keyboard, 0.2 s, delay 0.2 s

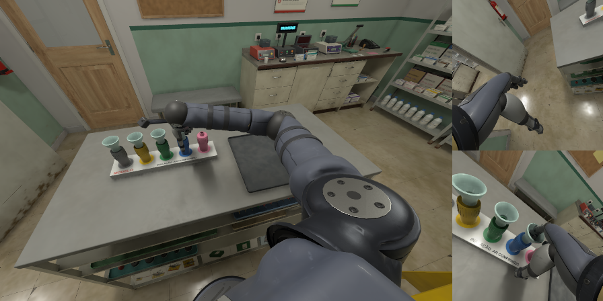R -185 436 501, -2 100 3, -26 -4 96, 78, tips 15 0 125, 21 93 125, 8 93 125, -10 40 66, -21 39 59. L -579 283 -183, 0 100 0, 65 0 -76, 96, tips 15 12 123, 21 -106 124, 4 -106 125, -13 -107 122, -28 -104 102. Base. Head -41 45. Camera 578, 0 70 71, 100 0 0

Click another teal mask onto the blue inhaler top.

R> a1 r18 w4 x1
